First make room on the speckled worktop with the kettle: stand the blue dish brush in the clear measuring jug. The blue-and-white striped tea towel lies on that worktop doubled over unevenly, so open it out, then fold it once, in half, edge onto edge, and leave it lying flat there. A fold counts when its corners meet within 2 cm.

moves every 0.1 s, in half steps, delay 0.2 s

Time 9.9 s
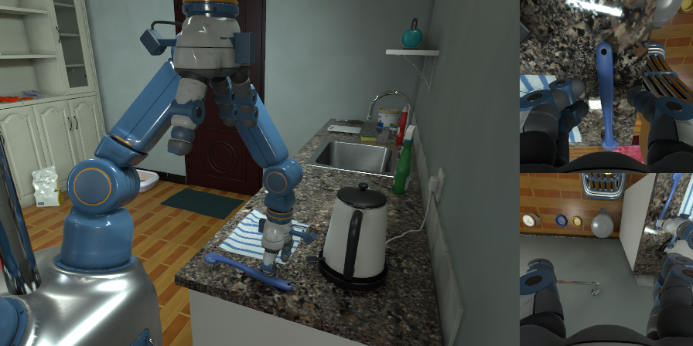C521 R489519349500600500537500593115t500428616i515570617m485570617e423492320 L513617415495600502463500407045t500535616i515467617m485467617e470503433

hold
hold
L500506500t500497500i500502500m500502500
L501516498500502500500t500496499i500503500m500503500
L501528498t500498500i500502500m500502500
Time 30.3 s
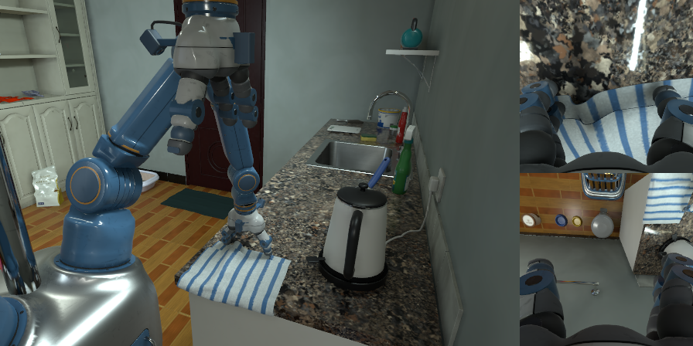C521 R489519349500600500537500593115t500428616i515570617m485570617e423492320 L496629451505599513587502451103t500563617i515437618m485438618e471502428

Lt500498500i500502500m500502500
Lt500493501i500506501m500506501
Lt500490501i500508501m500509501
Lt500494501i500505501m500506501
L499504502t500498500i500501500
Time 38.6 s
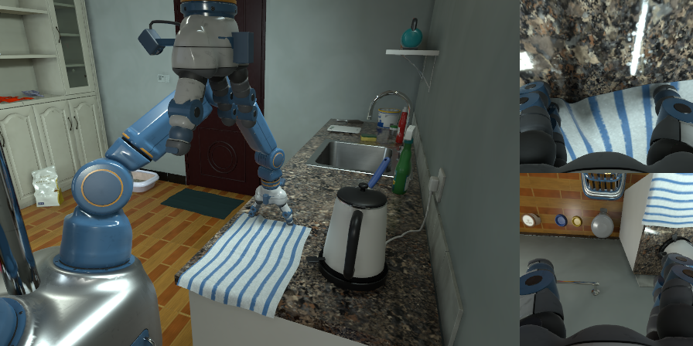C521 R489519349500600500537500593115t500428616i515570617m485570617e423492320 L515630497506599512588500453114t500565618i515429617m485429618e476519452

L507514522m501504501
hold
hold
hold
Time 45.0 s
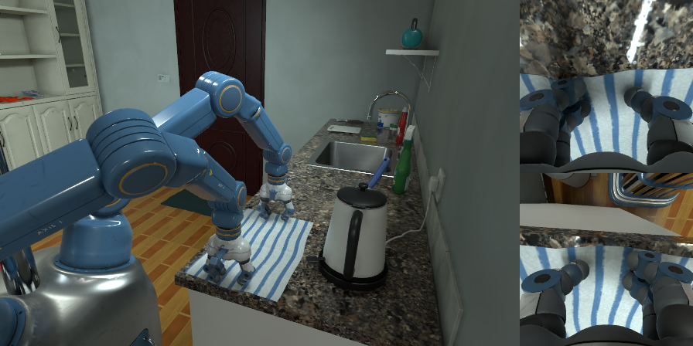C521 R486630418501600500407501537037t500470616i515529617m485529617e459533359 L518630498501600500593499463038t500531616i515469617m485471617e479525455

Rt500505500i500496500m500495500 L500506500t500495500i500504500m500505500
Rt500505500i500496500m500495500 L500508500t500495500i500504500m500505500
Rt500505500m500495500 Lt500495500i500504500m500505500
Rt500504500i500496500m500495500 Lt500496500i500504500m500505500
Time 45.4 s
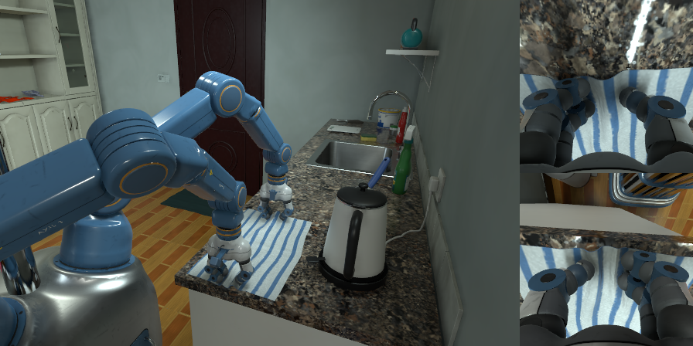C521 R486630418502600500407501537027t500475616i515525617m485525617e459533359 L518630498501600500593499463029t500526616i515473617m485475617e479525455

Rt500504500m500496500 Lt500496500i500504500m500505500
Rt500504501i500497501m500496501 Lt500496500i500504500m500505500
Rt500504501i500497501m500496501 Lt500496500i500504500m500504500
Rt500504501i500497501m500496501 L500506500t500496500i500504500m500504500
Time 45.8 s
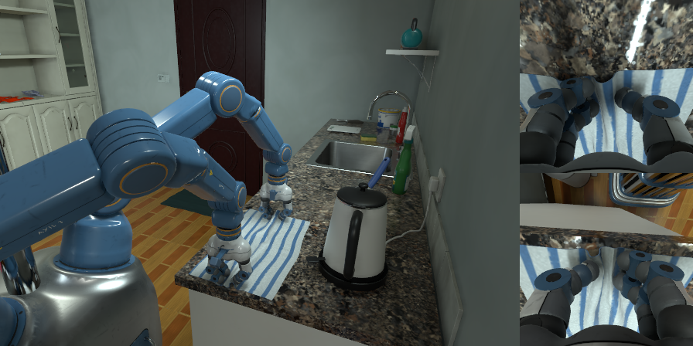C521 R486630418501600500407501537016t500481615i515521617m485519617e459533359 L518630498501600500593499463018t500520615i515478617m485481617e479525455

Rt500504500i500496500m500494501 Lt500496501i500504501m500504501
R501512498t500505500i500495500m500493502 Li500504501m500505503
Rt500505500i500495500m500493502 L500508500t500496501i500504501m500505503
R501510498t500505500i500495502m500495501 Lt500495500i500506502m500506501
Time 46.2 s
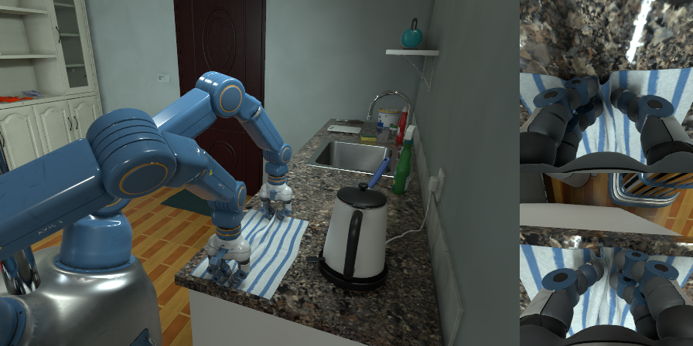C521 R486630418501600500407501537006t500486616i515517617m485513618e459533359 L518630498501600500593499463009t500516615i515483617m485486617e479525455

Rt500505500i500494503m500503501 L503510499t500494500i500507502
Rt500505500i500493502 Lt500494500i500508501m500497501
R502510497t500506500 L503508499t500494500
Rt500506496i500497498m500496499 Lt500494500i501499501
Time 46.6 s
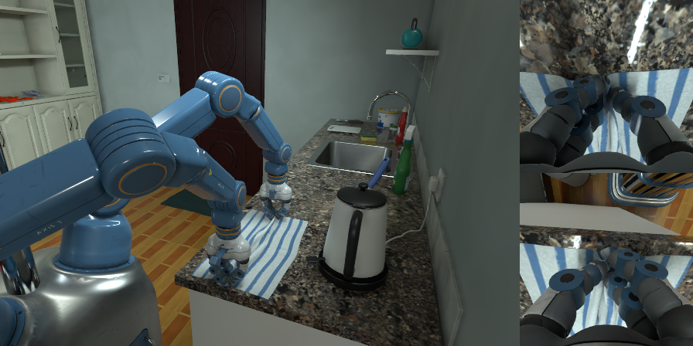C521 R486629418501600501407501537000t500490617i515511619m485507619e459533359 L518629499501600500593499463000t500512616i515488619m485493619e479525455

R502510497t500512491i500491496m500489496 Lt500493495i501504498m500504499
R501508498t500516486i500486492m500484492 Lt500487491i501510495m500511496
Rt500515488 L500508500t500483486i500515491m500516492
hold
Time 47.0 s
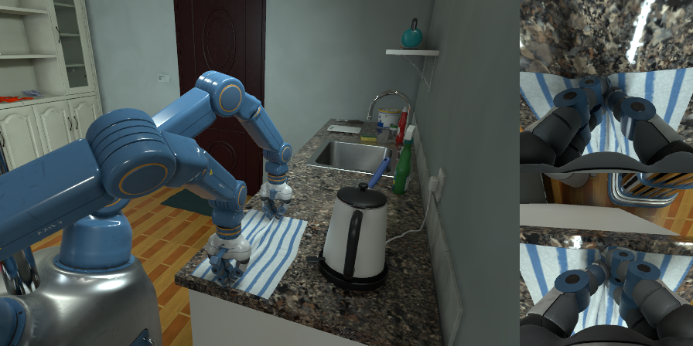C521 R486629418501600500407501537000t500493617i515508619m485508619e459533359 L518629498501600500593499463000t500508618i515491620m485490619e479525455

Rt500515490i499487492m500488492
R501508498t500516490
L500508500
Rt500516489i498487492m501488492
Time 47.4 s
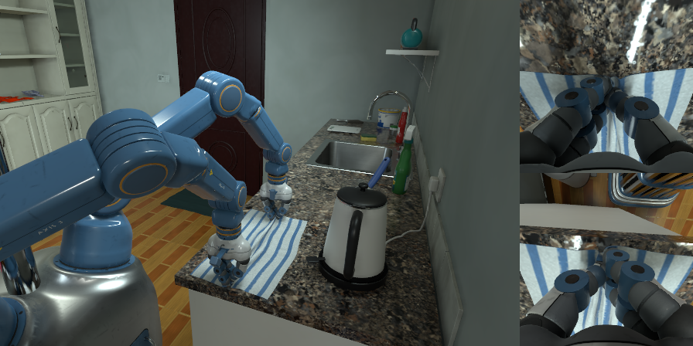C521 R486630418501600500407501537000t500495615i517505618m484504618e459533359 L518629498501600500593499463000t500508617i516493619m484494619e479525455

R501510498
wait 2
L502508501499500502500
R498508499501500503500
L501510498499500504500
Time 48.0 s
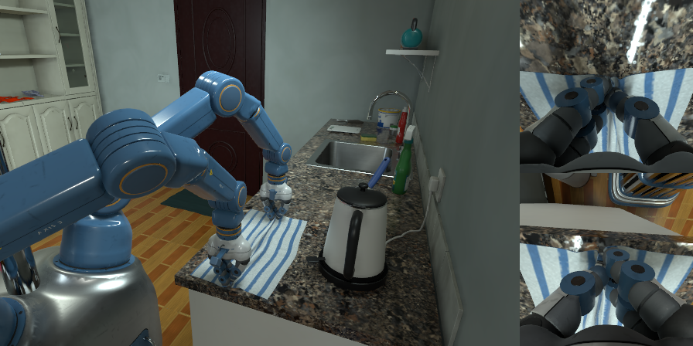C521 R486630418501600500407501537000t500497616i518505618m483504618e459533359 L518629498501600500593499463000t500508617i516493619m484494619e479525455

R501510498501500506500 L501508498501500506500
R501510498502500508500 L503508499502500508500
R501508498502500511500 L503508499502500511500
R501508498503500514500 L503508499504500512500
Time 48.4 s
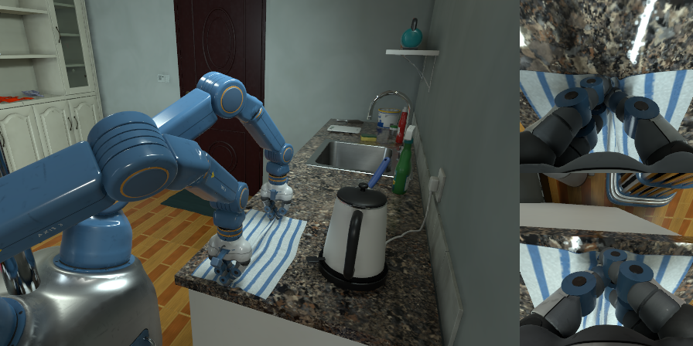C521 R486630418499600501407499537000t500499614i518502616m482503617e460533358 L518629498499600501593502463000t500508617i516494619m484494619e480525454

R501510498504500512500 L500510500504500512500i499513493
R500510500504500512500 L500510500504500512500t500484488
hold
R498508499
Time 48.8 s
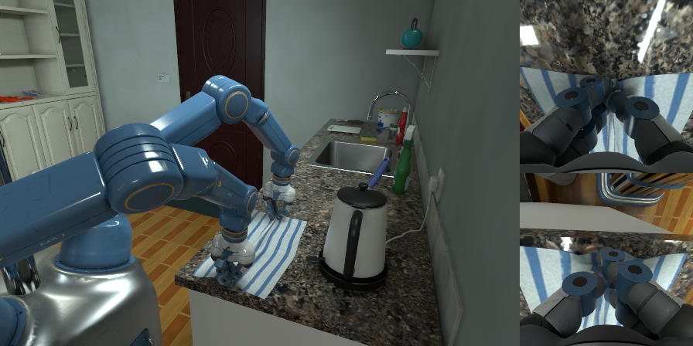C521 R487630417490599505407489536000t500500614i519499615m482502617e462537355 L519629498490599504592511463000t500508616i517494619m483494619e483527452

hold
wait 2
R497502501 L497504501
R496496502 L496498502501500503500
R493482503498502503500 L493484503
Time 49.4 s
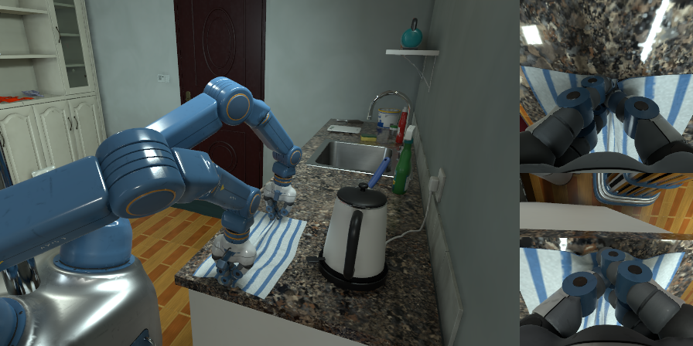C521 R487630417488599506408487536000t500500613i519499615m482502617e463538354 L519629498488599505592513463000t500508616i517494619m483494619e484528451

R493470503499502504500m503489493 L491472503501500503500
R492462504t500510492 L490464501502500504500
R492464504501500503500 L492466502
R495474504 L494476501
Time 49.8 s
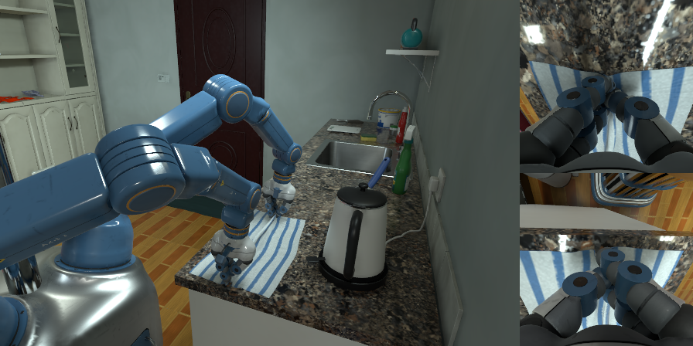C521 R486627418486599505408485537000t500501613i519499615m482500616e462536354 L518626499487599505592514463000t500508616i517494619m483494619e483526450

R496484502 L494486501
Rt500491503i497507504m503507504 L497492501
hold
R500500500
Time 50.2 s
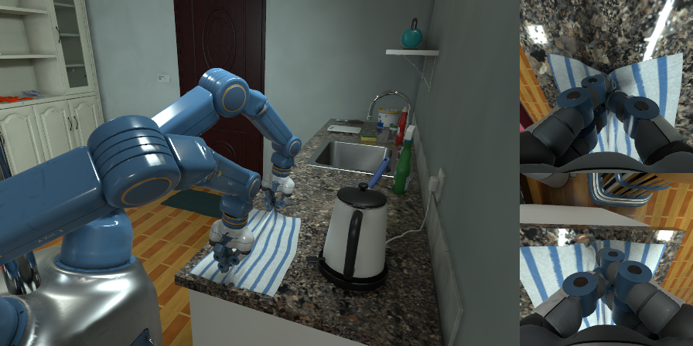C521 R485621419485599505408484537000t500501613i519499615m481499615e461534353 L516621499485599506592516463000t500508616i517494619m483494619e481523449

hold
hold
hold
hold
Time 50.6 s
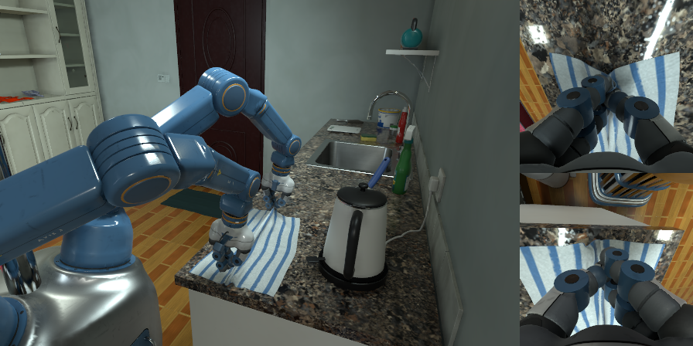C521 R485621419485599505408484537000t500495615i518503617m482504618e461533353 L516621499485599506592516463000t500508616i517494619m483494619e481523449

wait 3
Rt500501500i498500500m501499500
hold
hold
Rt500499500i499500500
Rt500499500
hold
Rt500501500
Rt500501500
hold
Rt500499500
Rt500499500
hold
Rt500501500
Rt500501500
hold
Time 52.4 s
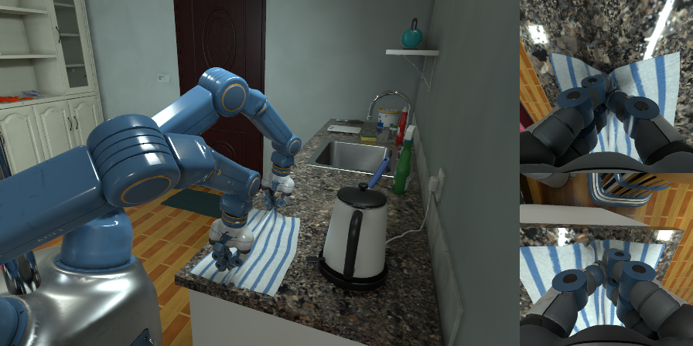C521 R485621419485599505408484537000t500493615i516505618m484506619e461533353 L516621499485599506592516463000t500508616i517494619m483494619e481523449

Rt500499500
hold
hold
Rt500501500
hold
Rt500501500
hold
Rt500499500
hold
hold
Rt500500499
Rt500501500
Rt500501500
Rt500501500i499499500
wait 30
R500500500t500499500i499501501m501500500
R502502501499500497500t500493501i499507502m501505502
R502506504497500493500t500487502i499515501m501513501
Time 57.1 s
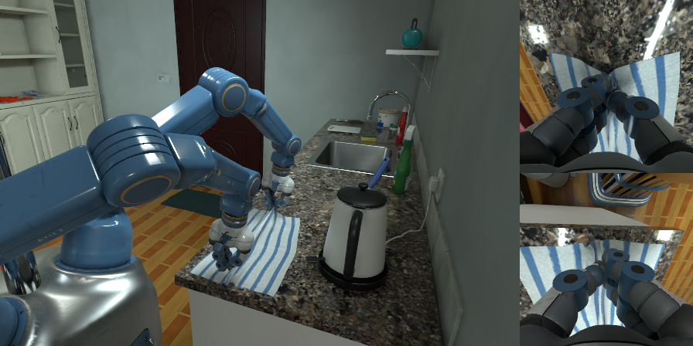C521 R485621419485599505408484537000t500493616i516505618m484506619e461533353 L516621499485599506592516463000t500508616i517494619m483494619e481523449

R504508505497500491500t500484501i499517500m501514498
R506510506496500488500t500486500i499516499m500515499
R506510506496500485500t500491499m500514500
R506512506496500488500m500508500
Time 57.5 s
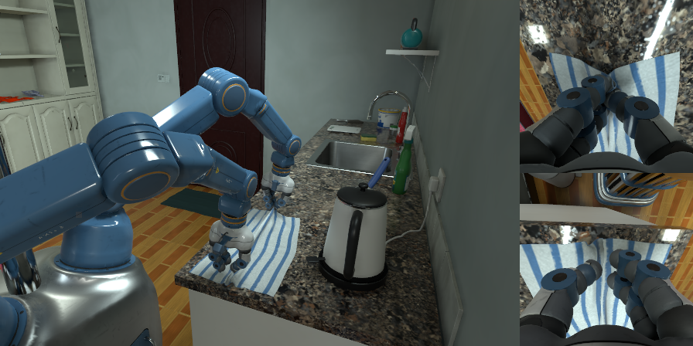C521 R485622419489599504408489537006t500484617i516513619m485512619e461533355 L516621499485599506592516463000t500508616i517494619m483494619e481523449

R507512504497500491500
R505514503497500493500
R502516501498500496500
R500518500499500497500
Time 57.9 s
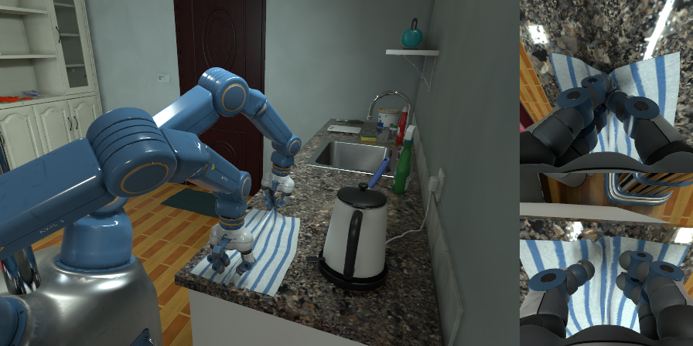C521 R487625421498600501407498537025t500475616i515523618m485523618e459532359 L516621499485599506592516463000t500508616i517494619m483494619e481523449

R500516500
R499514502
R498514499
R498510499
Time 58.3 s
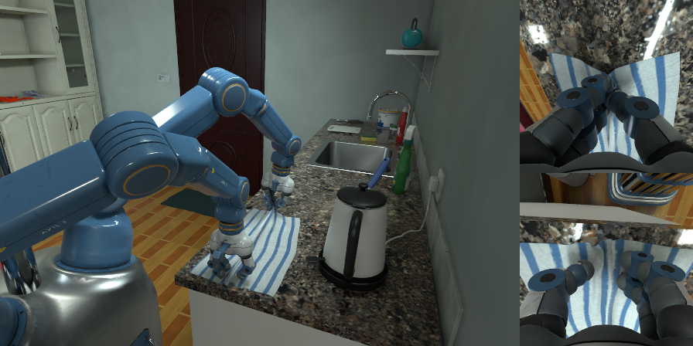C521 R487628421500600500407500537026t500475616i515524618m485523618e459534361 L516621499485599506592516463000t500508616i517494619m483494619e481523449

R500506500
hold
Ri501500500
hold
R498506499m500501500
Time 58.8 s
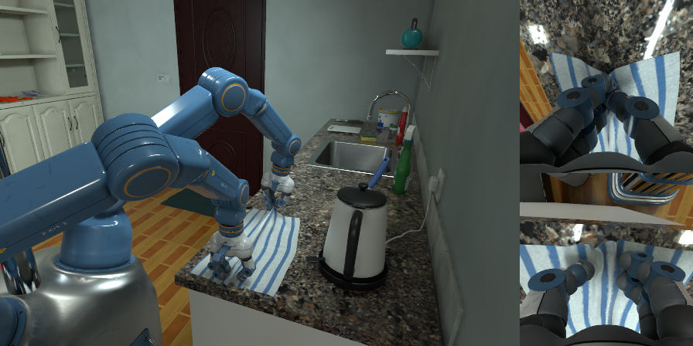C521 R487630421501600500407500537025t500475616i515523617m485523617e459535361 L516621499485599506592516463000t500508616i517494619m483494619e481523449

Rt500497501i500504500m500504500
R498508499t500490501i500510500m500511500
Rt500483500i500517499m500517499
R498510499t500481500i500518499m500517499
Rt500483499i500516499m500515499
Rt500487499m500511499
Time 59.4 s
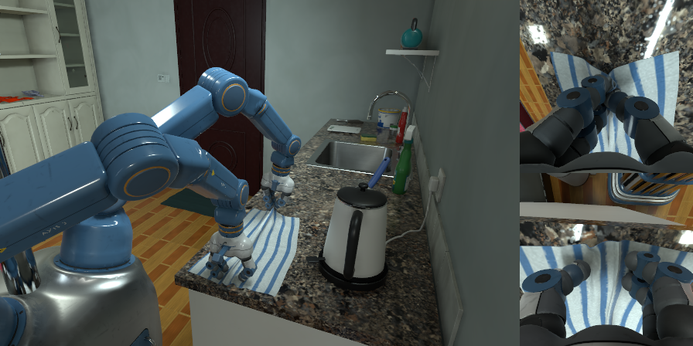C521 R487630421501600500407501537036t500471615i515529617m485530617e459535361 L516621499485599506592516463000t500508616i517494619m483494619e481523449

Rt500495500i500506500m500506500
Rt500506500i500497501m500496501
Rt500515498i500490500m500489500
R497508501t500519497i500486499m500486499
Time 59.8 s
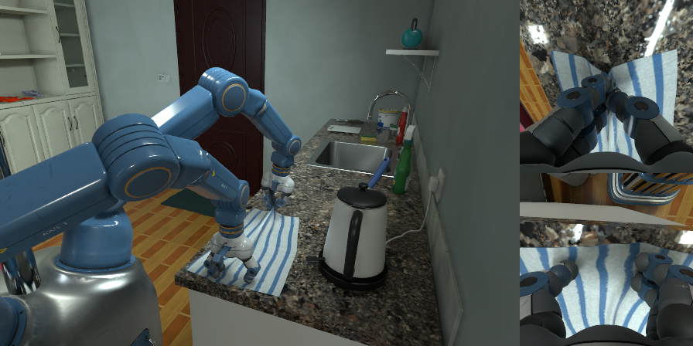C521 R487630421501600500407501537060t500457614i515540615m485541615e459535361 L516621499485599506592516463000t500508616i517494619m483494619e481523449

R498510499m500488498
Rt500508498m500492499
Rt500502501i500497501m500496501
Rt500499502m500499501
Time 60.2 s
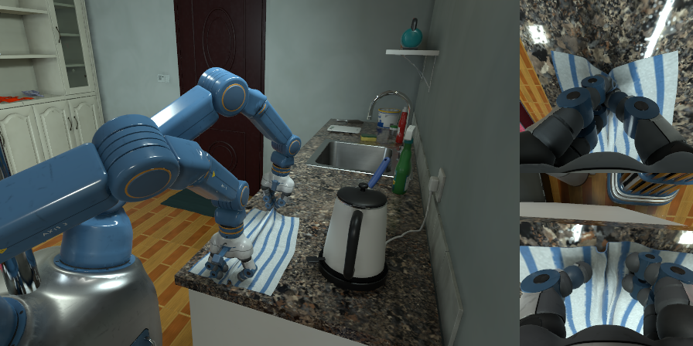C521 R487631421500600500407500537034t500473613i515530615m485530615e459535361 L516621499485599506592516463000t500508616i517494619m483494619e481523449

Rt500497503i500501502m500501502
R500508500
hold
Rt500496502i500502502m500502502
Rt500498501i500501501m500501501
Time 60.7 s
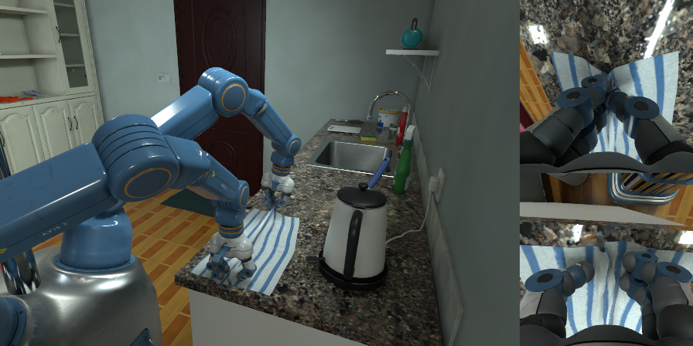C521 R487630421501600500407500537028t500475613i515526615m485526616e459535361 L516620499485599506592516463000t500508616i517494619m483494619e481523449

Rt500502500i500498500m500498500
R498508499t500508497i500493498m499493498
Rt500510496i500491497m499491497
R498508499t500509496i500492497
R500508500i500494498m500494498
R500506500t500504499i500496499m500496499
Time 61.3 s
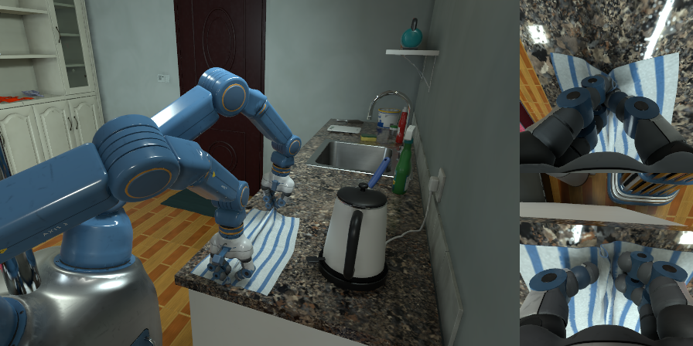C521 R487631421500600500407500537018t500480612i515521614m485521614e459535361 L516621499485599506592516463000t500508616i517494619m483494619e481523449

R498506499i500497500m500497500
R498506499t500502500
R500508500t500502500i500498500m500498500
Rt500502500
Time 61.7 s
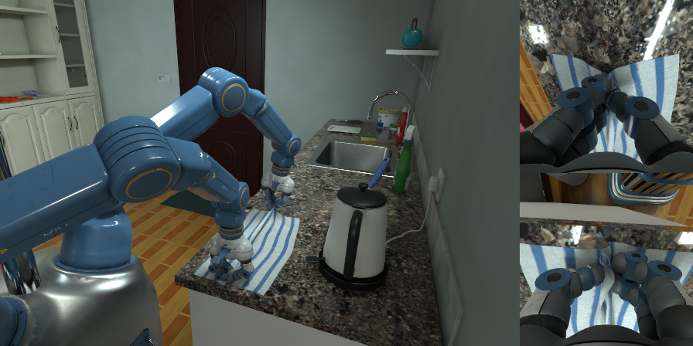C521 R487632421500600500407500537006t500487609i515515612m485515612e459536361 L516621499485599506592516463000t500508616i517494619m483494619e481523449

Ri500499501m500499501
R498508499t500501501i500499501m500499501
Rt500501501i500499501m500499501
Ri500499501m500499501
Rt500502500
Ri500498500m500499500
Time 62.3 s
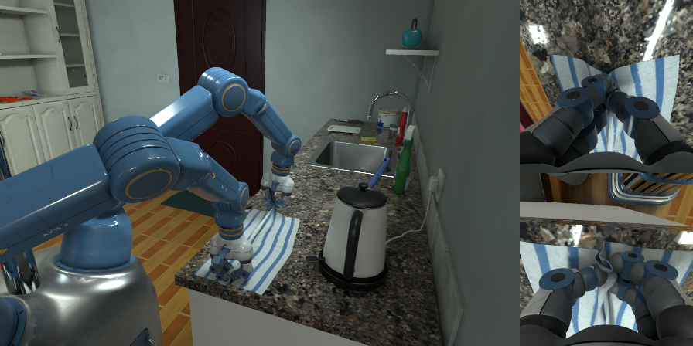C521 R487632421501600500407500537000t500490609i515511612m485511612e459536362 L516621499485599506592516463000t500508616i517494619m483494619e481523449

R498510499t500502500m500498500
R498510499501500503500
Rt500502500
R499510497501500506500i500498500
R499508497502500508500m500498500
R499508497502500508500
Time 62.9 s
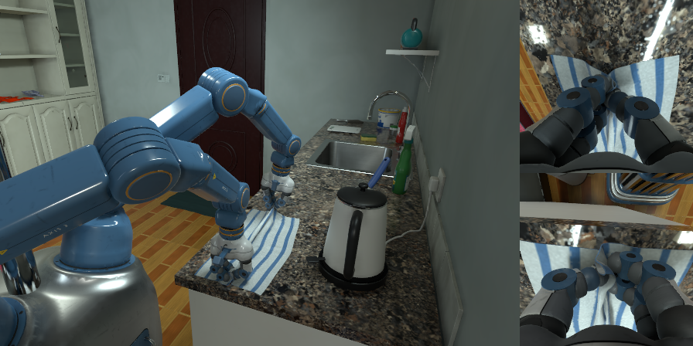C521 R487632421500600501407500537000t500491609i515510612m485510612e460536361 L516621499485599506592516463000t500508616i517494619m483494619e481523449

R499510497503500507500t500502499m500497499
R498510499501500506500t500503499i500497499
R498510499499500504500
hold
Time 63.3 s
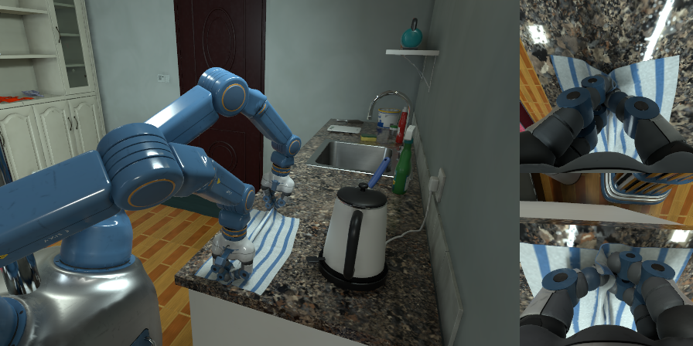C521 R487631421495600503407494537000t500492609i515510612m485510613e461538359 L516621499485599506592516463000t500508616i517494619m483494619e481523449

Rm500497499
hold
R498510499
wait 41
R500500500
R498500499501500503500
R497492498502500504500t500503498m500497498
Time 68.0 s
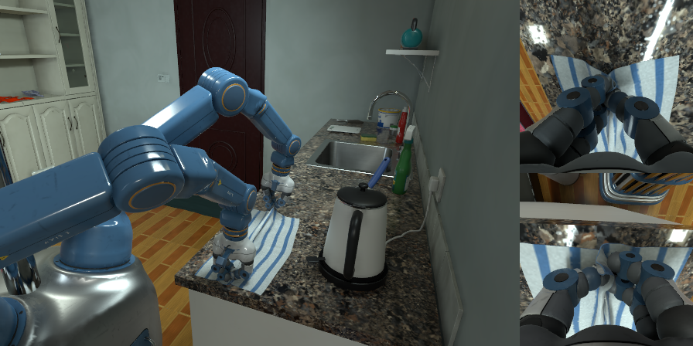C521 R487631421494600503408493537000t500492610i515510613m485510613e461538359 L516621499485599506592516463000t500508616i517494619m482494619e481523449

R495480497501500506500i500496498m501496498
R492470497503500507500
R491464496503500507500
R489466495503500507500t500504498
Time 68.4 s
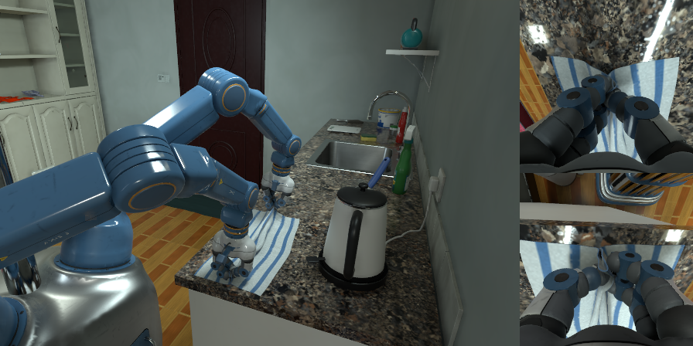C521 R487629420490599504408489537000t500492610i515509613m484509613e462538358 L516621499485599506592516463000t500508616i517494619m482494619e481523449

R489472495503500507500
R493478496
R497486498501500503500
Rm501496498
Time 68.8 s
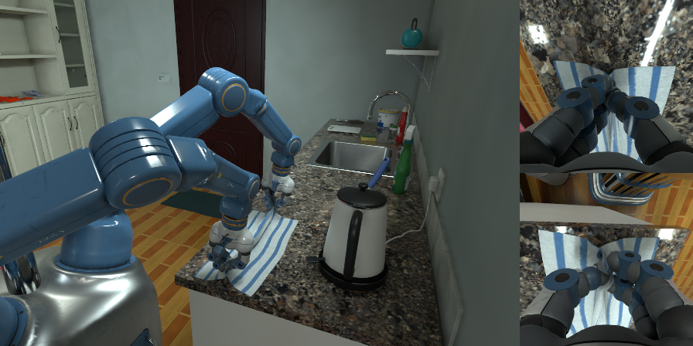C521 R485622419486599506408484537000t500492610i516509613m484509613e462534354 L516621499485599506592516463000t500508616i517494619m482494619e481523449

hold
R498500499
Ri499496498
hold
R497498501 L499498502
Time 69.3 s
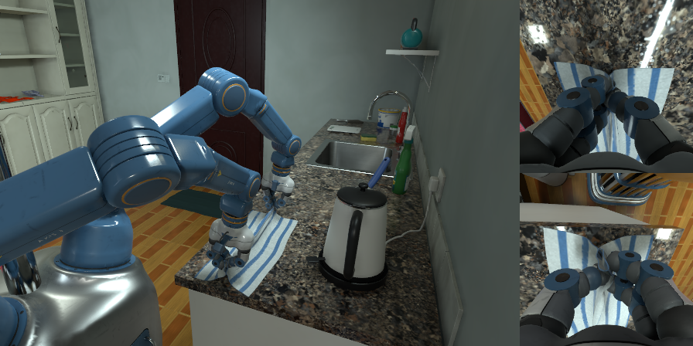C521 R484621419485599506409483537000t500492610i516509613m484509614e461534353 L516621499485599506592516463000t500508616i517494619m482494619e481523449

R492494502t500504497 L493492503
R484486506 L484484506
R471474512 L471472512
R459462518 L460460517
R447452522498500499500 L451452520
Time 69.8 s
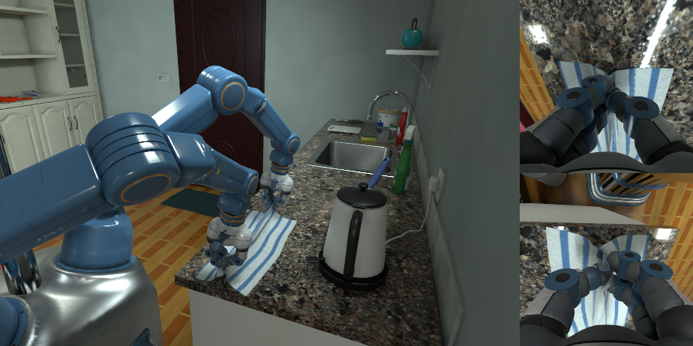C521 R483620420485599506409483537000t500492610i516509613m484509614e461532353 L515620499485599506592516463000t500508616i517494619m482494619e480521449

R443446525 L443446525
R439448527 L440446525501500503500
R437456526501500503500 L438452524
R436464525502500504500 L437462526502500504500
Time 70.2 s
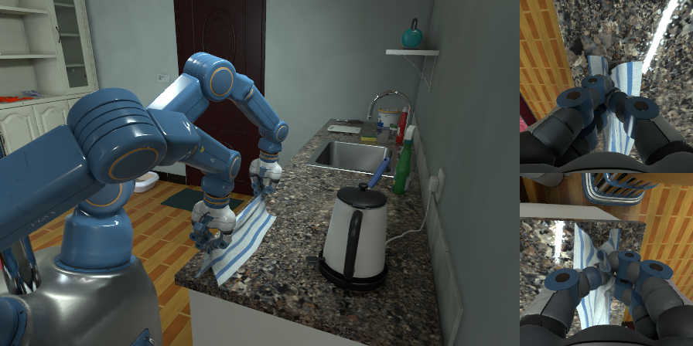C521 R474611424485599506408484537000t500492610i516509613m484509614e456524355 L506611503485599506592516463000t500508616i517494619m482494619e472513450

R436474525503500507500 L436470527503500507500
R437486526503500509500 L437484526503500509500
R440498525505500511500 L441496523505500511500
R448512521505500511500 L447510522505500511500
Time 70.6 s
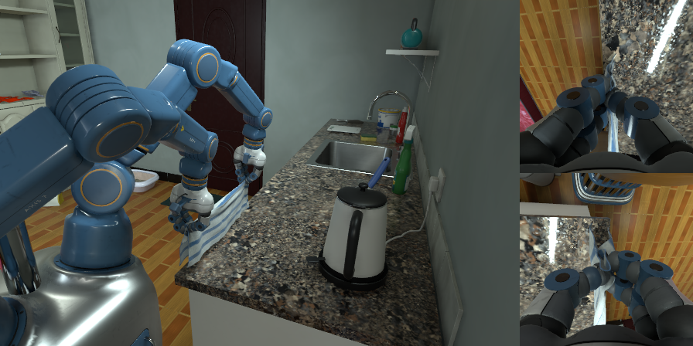C521 R458602430483598507409482537000t500492610i516509613m484509614e451518357 L491600509482598507591519464000t500508616i517494619m482494619e464507450

R457522517504500512500 L456522519504500512500
R471532512503500509500 L470532513505500511500
R483540508503500507500 L483540508503500507500
R500544500502500504500 L497544501502500504500
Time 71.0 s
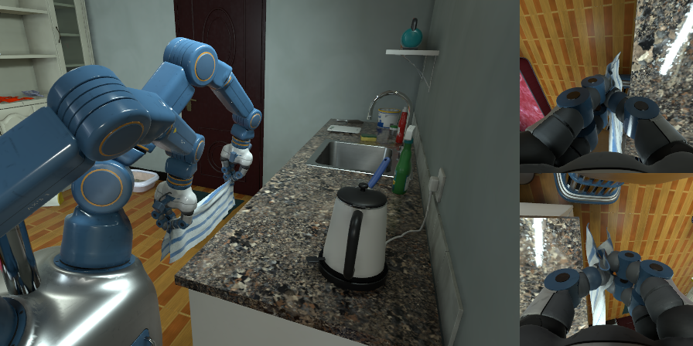C521 R448603434476597509410474536000t500492610i516509613m484509614e451520359 L480601513476597510590526464000t500508616i517494619m482494619e463507451

R514544493 L513542494
R528538487 L528538487
R537532484499500497500 L537534484499500497500
R547528480498500496500 L545530482499500494500
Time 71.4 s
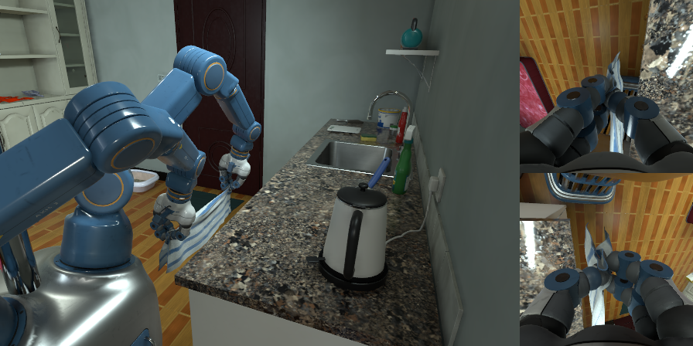C521 R446613435472595511412470536000t500492610i516509613m484509614e454525361 L478611514471595512588531465000t500508616i517494619m482494619e468512452

R552526479499500494500 L552526479497500493500
R553522478499500494500 L556522477
R554520476497500493500 L556520477499500494500
R557520475497500493500 L556518477497500493500
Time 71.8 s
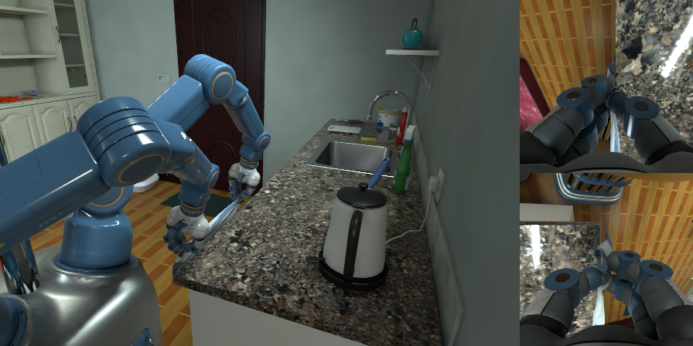C521 R454619432474596510411472536000t500492610i516509613m484509614e457529359 L486618511473596511589529465000t500508616i517494619m482494619e474516452

R556516477497500493500 L556518477496500492500
R556514477496500492500 L558516478496500492500
R556514477496500492500 L556514477498500492500
R553514478498500492500 L552514479498500492500e511514502
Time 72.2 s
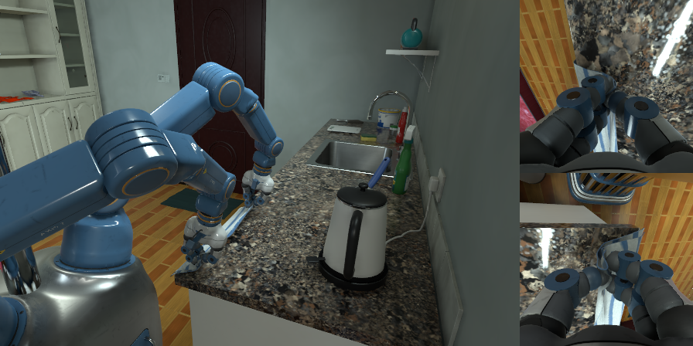C521 R467623427478597509410476536000t500492610i516509613m484509614e460533357 L498622506477597509590525464000t500508616i517494619m482494619e478521451

R548514479498500492500 L549514480496500492500
R540510483497500493500 L539510485497500493500
R530508487496500495500 L531508489499500494500
R521506490498500496500 L523506491
